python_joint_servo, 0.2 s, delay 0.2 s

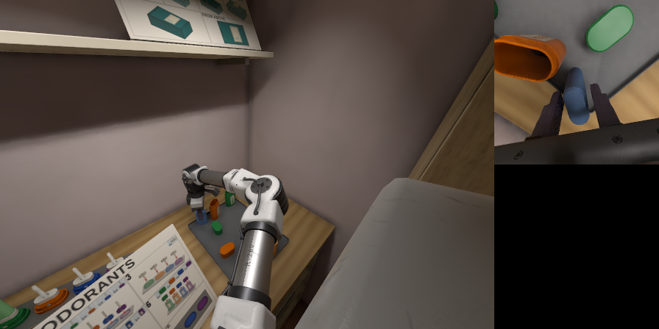R joints 63 101 -109 79 -75 74 133, 780 -269 65, 0 -1 -100, -85 53 -1, 38. Torso joints 685. Base. Head -42 31. Camera 237 -61 651, 64 -58 -51, -67 -74 0
arm.servo_j([1.105, 1.769, -1.894, 1.370, -1.311, 1.298, 2.327])
arm.gripper.move(0.038)
torso.move(0.685)
base.move(0.000, 0.000, 0.000)
head.move(-0.740, 0.534)

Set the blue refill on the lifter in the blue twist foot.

arm.gripper.move(0.021)
